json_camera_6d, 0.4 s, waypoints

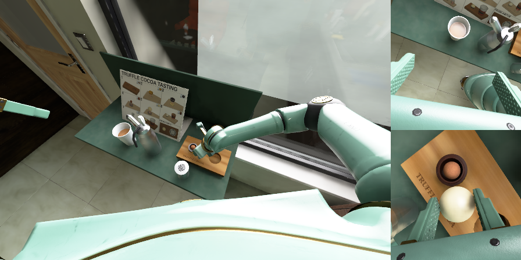R 21 98 636, -26 32 91, 72 -57 40, 48. L -428 -52 322, 11 16 98, 97 20 -14, 110. Base. Head -6 55. Camera 661, 0 -57 -82
{"right": {"position": [0.021, 0.098, 0.636], "rotation": [-0.644, -0.761, 0.080, 0.719, -0.565, 0.405], "gripper": 0.048}, "left": {"position": [-0.428, -0.052, 0.322], "rotation": [0.218, -0.967, 0.132, 0.969, 0.199, -0.144], "gripper": 0.110}, "base": [0.000, 0.000, 0.000], "head": [-0.105, 0.961]}

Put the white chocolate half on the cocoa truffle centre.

{"right": {"position": [-0.009, 0.079, 0.663], "rotation": [-0.644, -0.761, 0.080, 0.718, -0.566, 0.405], "gripper": 0.044}, "left": {"position": [-0.428, -0.052, 0.322], "rotation": [0.217, -0.967, 0.132, 0.969, 0.198, -0.145], "gripper": 0.110}, "base": [0.000, 0.000, 0.000], "head": [-0.104, 0.961]}
